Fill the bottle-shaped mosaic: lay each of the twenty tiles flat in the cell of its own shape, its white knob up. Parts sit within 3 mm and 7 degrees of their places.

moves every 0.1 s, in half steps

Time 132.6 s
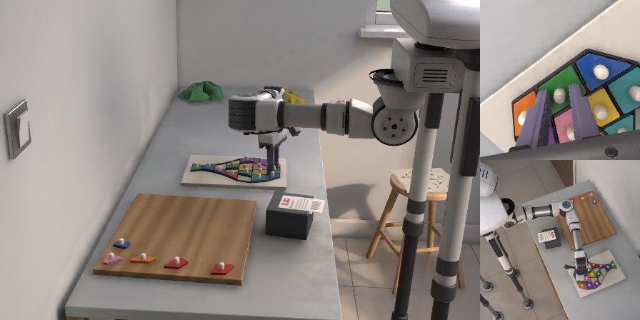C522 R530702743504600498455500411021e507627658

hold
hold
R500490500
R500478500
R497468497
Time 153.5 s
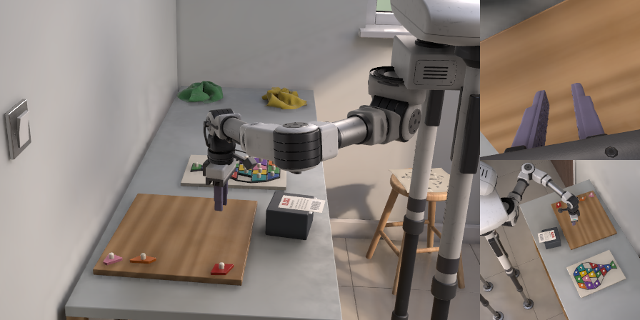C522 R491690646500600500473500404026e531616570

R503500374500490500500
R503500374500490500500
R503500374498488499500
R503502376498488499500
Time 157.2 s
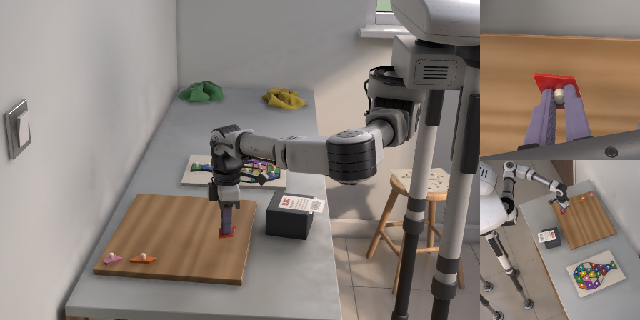C522 R496690621500600500519500402011e555614553

R513498623502460501500
R515500623502460501500
R513500623500458500500e413516561
R513500623500458500500
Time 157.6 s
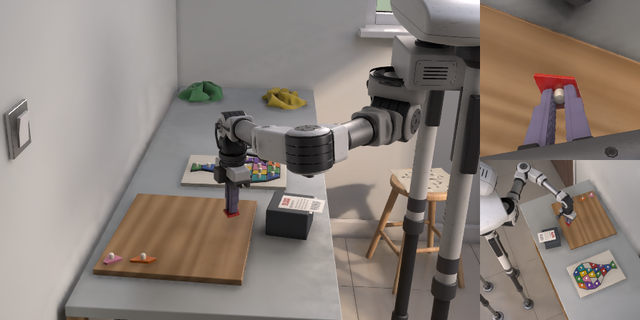C522 R499690648500600499548500412011e536615565

R513500623503460499500
R513500623502460501500
R513500623500458500500
R515500623500458500500
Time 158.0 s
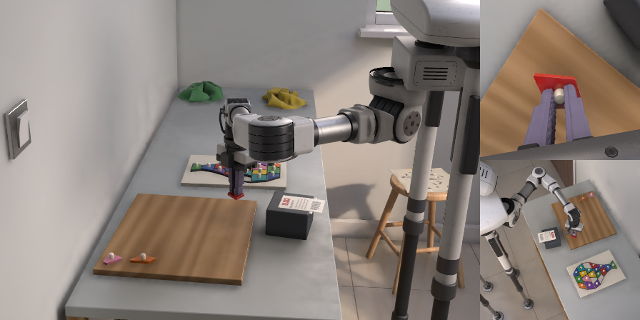C522 R501690675500600499573499431011e518618585

R515500623502460501500e442518607
R513500621502460501500
R513504621502460501500
R513510621502460501500
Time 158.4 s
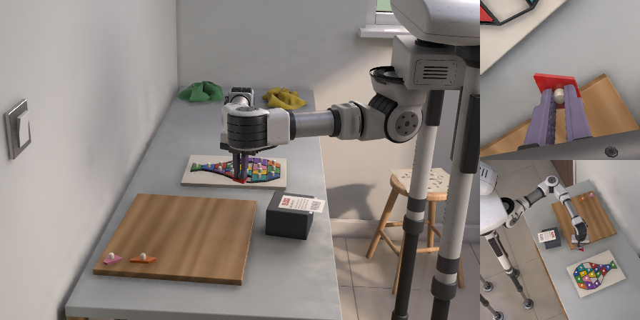C522 R504691702500600499590500456011e507621610

R513516617500460500500
R512520608500464500500
R508520587502472501500
R506518563502478501500
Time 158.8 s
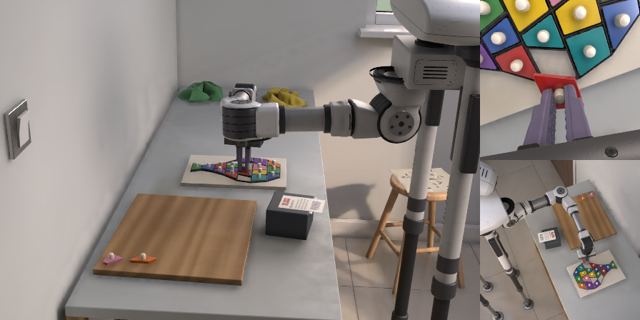C522 R506695723500600499598499479011e504624633

R504512537502486501500
R502506518
hold
R498500499500500500500
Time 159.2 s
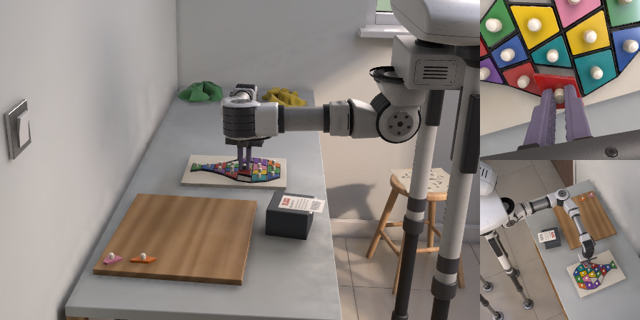C522 R507696727500600500599500483011e504625638

hold
hold
R501510498
R501520498
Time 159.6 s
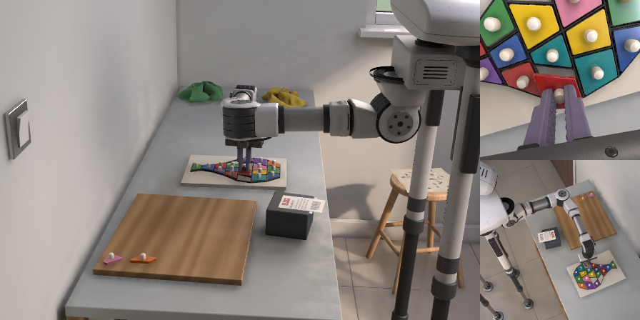C522 R507698727500600500599500483011e504625638

R500522500
R500518500
R500514500
R500512500
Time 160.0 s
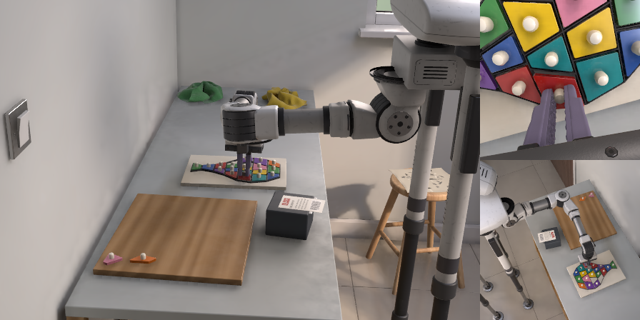C522 R507701727500600500599500483011e504628638

R500510500
R500506500500500500510
hold
R500502500
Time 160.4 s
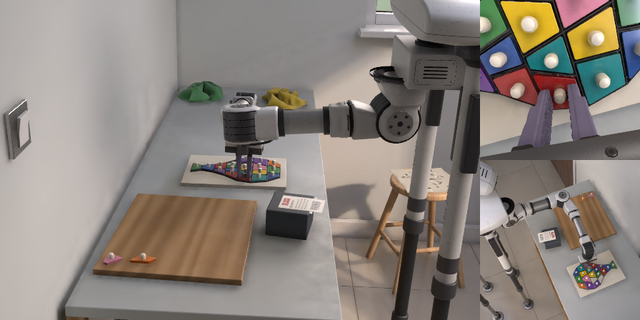C522 R507703727500600500599500483021e504628638

hold
hold
hold
R500488500
R500476500
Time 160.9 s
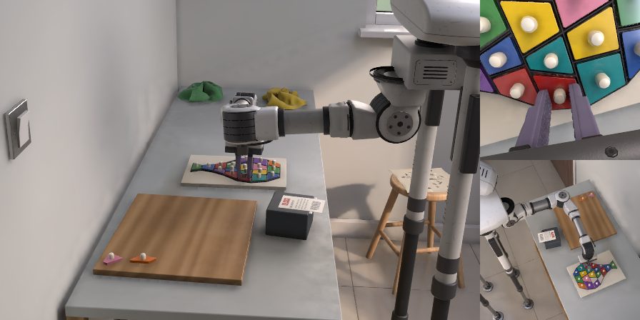C522 R507702727500600500599500483021e504628638

R499466496e499492496
R495462490e499488485
R486464472500498500500
R476470452500496500505
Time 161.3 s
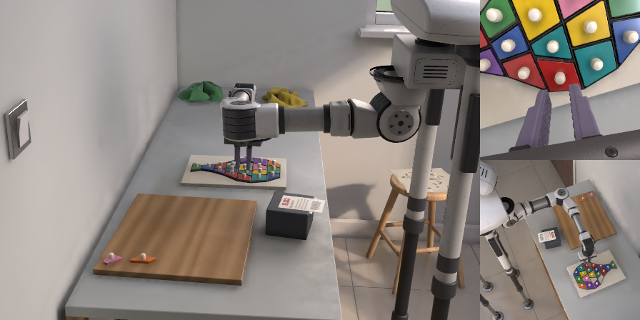C522 R506694724500600500599500484021e504625635

R463478428500496500500
R455486410500496500500
R450492398500494500500
R448496393498492499500
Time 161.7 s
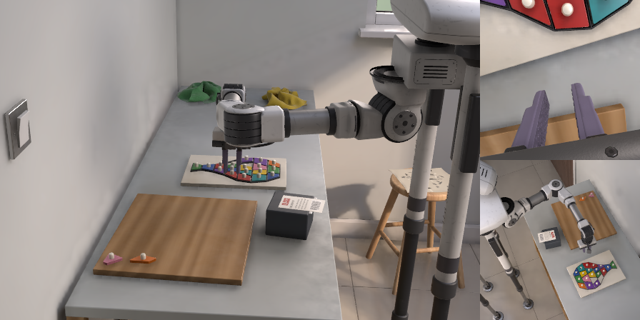C522 R496690705500600500599500488026e505622616

R446498393498492499500
R446500393500494500500
R447500391500494500500
R447500391498494499500e537504422
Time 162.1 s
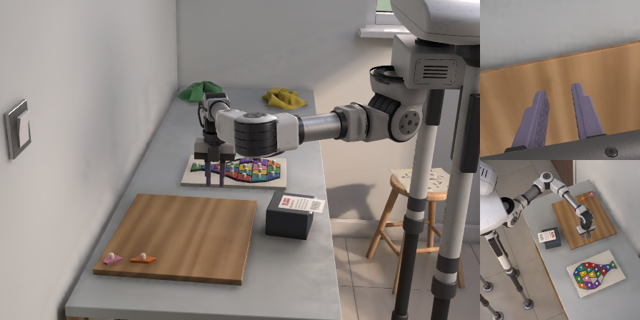C522 R485690681500600500600500493026e512620596

R444500392498494499500e535500430
R444500392500492500500e537496435
R447500391500492500500e537496441
R447500391500494500500e537500449
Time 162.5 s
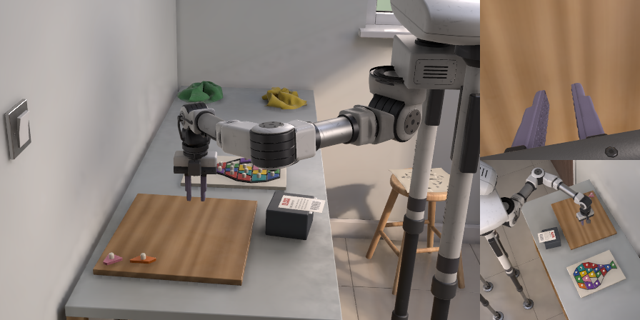C522 R473690657501600500600499498026e520620582

R446500393500494500500
R446500393499494502500
R446500393497494501500
R447500391498492499500
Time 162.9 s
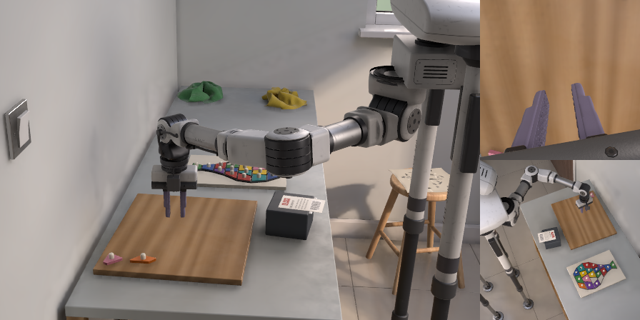C522 R461690633500600500600500503026e527620573

R447500391500492500500
R448502393500494500500
R454502408499494502500
R461504423
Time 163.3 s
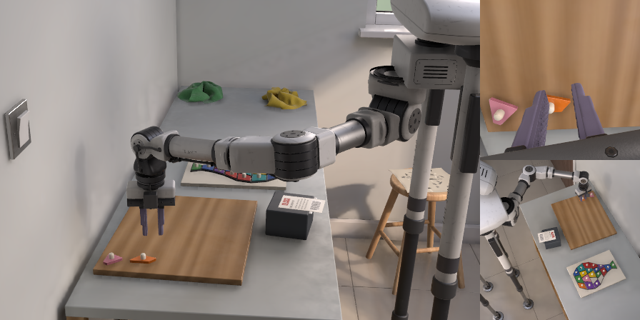C522 R450691611501600500600499508026e530621570

R474502447497496501500
R485502469
R492500487
R497500497500500500500
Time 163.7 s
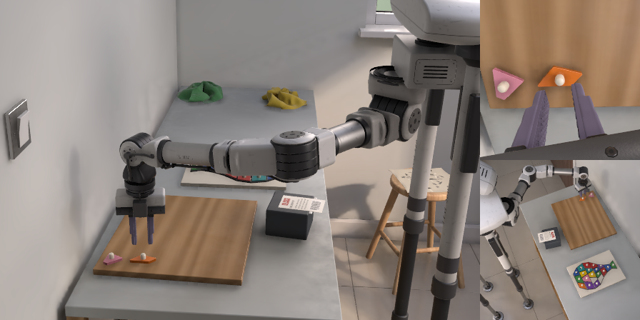C522 R446691602500600500600500510026e530621571

hold
hold
R500516500
R500530500
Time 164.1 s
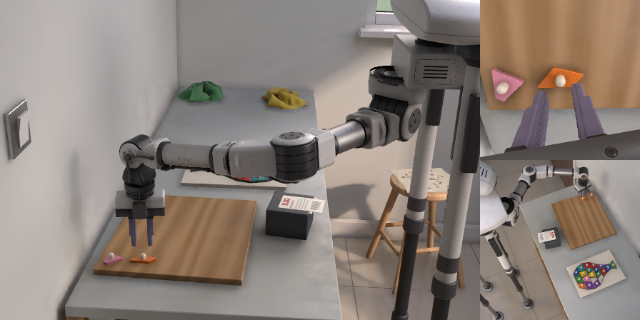C522 R446693602500600500600500510026e529622571

R500534500
R500532500
R500528500
R500522500
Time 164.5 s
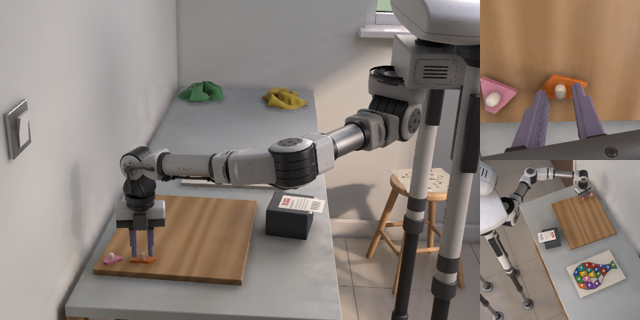C522 R446700602500600500599500510026e529625571

R500516500
R500510500500500500480
hold
hold
